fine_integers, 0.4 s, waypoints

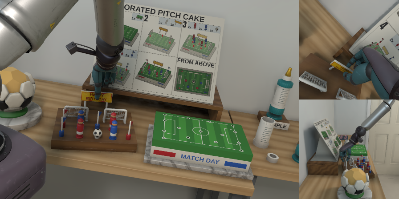R 637 62 97, -1 1 -100, 88 48 0, 5, tips 15 32 124, 15 62 125, 6 43 74, -10 40 66, -22 39 60. Camera -269 -376 540, 88 25 -40, 34 -93 15
63693,6199,9691,-16030,-26919,-57,518,1485,3238,12425,1535,6163,12532,638,4349,7446,-999,4026,6616,-2157,3890,5961

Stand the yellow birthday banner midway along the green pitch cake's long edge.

63634,6254,9492,-16083,-27035,2,0,1492,3856,12427,1663,5422,12544,698,4349,7401,-1021,4000,6633,-2135,3889,5962
